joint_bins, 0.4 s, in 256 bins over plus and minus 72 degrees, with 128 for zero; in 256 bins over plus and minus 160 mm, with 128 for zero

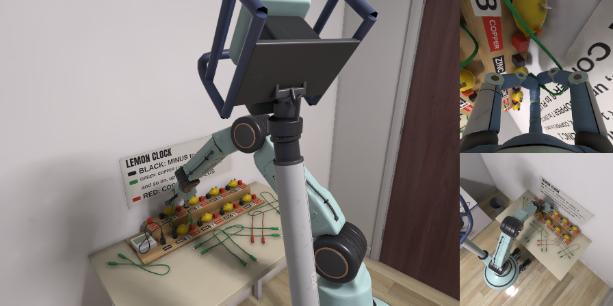R joints -13 27 95 -82 28 104, 659 38 124, 69 -30 -66, 61 -25 75, 4, tips 0 -6 126, 11 3 133, -11 3 133. Torso joints 195. Base. Camera -300 563 697, 72 -60 -34, -65 -76 -4

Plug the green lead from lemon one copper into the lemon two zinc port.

126 131 132 102 133 158 0 128 128 128 128 128 128 128 128 128 128 128 128 128
